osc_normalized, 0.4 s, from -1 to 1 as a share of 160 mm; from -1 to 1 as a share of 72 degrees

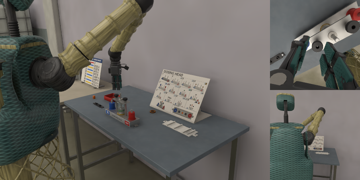R 608 -181 214, -1 -1 -100, -95 -31 1, 35. Base. Camera -678 -1042 668, 83 47 -30, 48 -88 -4

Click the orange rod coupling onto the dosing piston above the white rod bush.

[0.294, 0.521, -0.145, 0.001, -0.006, 0.084, 0.37, 0.000, 0.000, 0.000]
